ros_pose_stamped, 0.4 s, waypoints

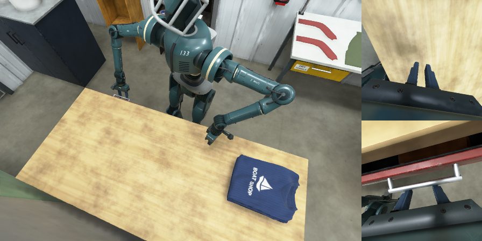R 326 -439 718, 30 16 -94, 36 -93 -4, 50. L 257 378 921, 17 0 -98, 98 0 17, 17. Base. Camera 652 517 1936, -34 -32 -88, -65 76 -3
right_pose: {position: {x: 0.3256, y: -0.4391, z: 0.7181}, orientation: {x: -0.969, y: -0.175, z: -0.167, w: 0.053}}
right_gripper: {position: 0.0504}
left_pose: {position: {x: 0.2574, y: 0.3777, z: 0.9215}, orientation: {x: 0.706, y: 0.703, z: 0.060, w: 0.063}}
left_gripper: {position: 0.0170}
base: {forward: 0.0000, left: 0.0000, turn_left: 0.000}

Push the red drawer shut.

right_pose: {position: {x: 0.3386, y: -0.4344, z: 0.7178}, orientation: {x: -0.968, y: -0.176, z: -0.171, w: 0.053}}
right_gripper: {position: 0.0505}
left_pose: {position: {x: 0.2577, y: 0.3776, z: 0.9215}, orientation: {x: 0.706, y: 0.703, z: 0.060, w: 0.063}}
